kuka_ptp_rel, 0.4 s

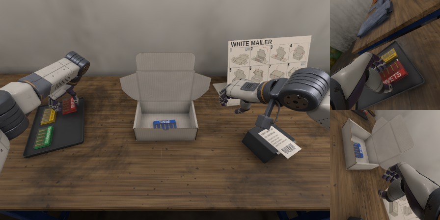R joints 50 64 -42 126 61 -63 3, 526 -226 171, 34 -10 -93, 67 72 17, 36, tips 15 21 124, 21 72 125, 4 72 125, -13 73 122, -27 74 109. L joints 81 30 -88 42 54 -103 120, 660 446 53, -1 3 -100, 35 -93 -4, 51, tips 15 -9 124, 21 -75 126, 4 -75 126, -12 -74 122, -28 -71 109. Torso joints 613. Base. Head 0 45. Camera 131 0 547, 71 0 -71, 0 -100 0

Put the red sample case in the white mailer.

R: GRIP(35.4)
L: PTP_REL {A1 2.89, A2 4.90, A3 0.87, A4 13.58, A5 -0.48, A6 -4.47, A7 -0.77}
L: GRIP(36.4)
